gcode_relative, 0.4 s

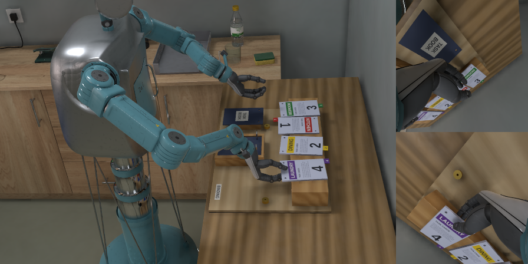R 599 -179 915, 97 6 -22, -22 -2 -97, 18, tips 15 30 125, 21 63 125, 4 63 126. L 528 200 1028, 100 0 0, 0 0 100, 17, tips 15 -31 124, 21 -63 125, 4 -63 125. Base. Camera 599 -1634 2138, -15 80 -58, 99 11 -10

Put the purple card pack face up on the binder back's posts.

T1 G91 G1 X0.7 Y0.2 Z0.1 A0.0 B0.0 C0.0 S8.3
T1 M100 (thumb) 0.0 6.2 -0.1
T1 M100 (index) 0.0 -5.5 0.0
T1 M100 (middle) 0.0 -5.9 0.0
T2 G91 G1 X0.0 Y0.0 Z0.0 A0.0 B0.0 C0.0 S17.7
